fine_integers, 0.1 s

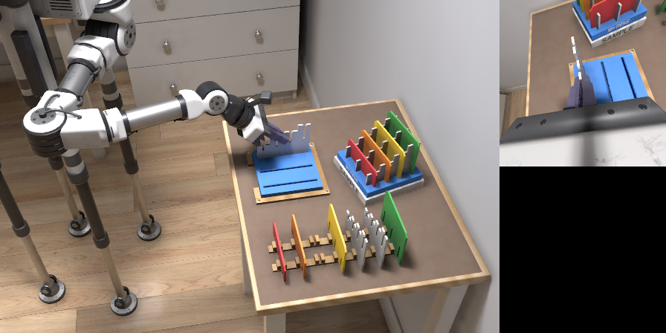R 696 -146 877, 70 23 -67, 31 -95 0, 3. Base. Camera 813 -1211 1881, -13 68 -72, 99 16 -3
69557,-14587,87727,-27327,-4277,-12037,302,0,0,0

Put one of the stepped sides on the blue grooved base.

69348,-14585,87174,-27157,-4222,-12260,0,-2,-12,1
